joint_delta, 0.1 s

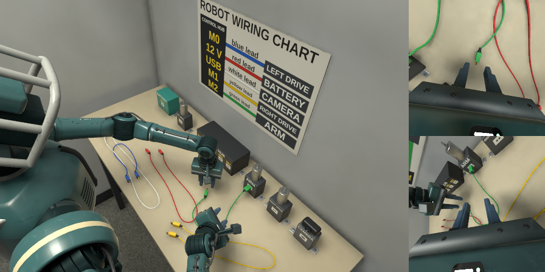R joints 12 62 -40 126 28 -38 -102, 449 -195 123, 70 40 -59, -1 -82 -57, 34. L joints 66 -1 -78 54 63 -86 94, 525 -25 58, 0 1 -100, -64 77 1, 34. Torso joints 495. Base. Camera 123 -541 954, 43 57 -70, 80 -61 0

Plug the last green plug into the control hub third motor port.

R500499500500500499499500 L494497498489496509494500
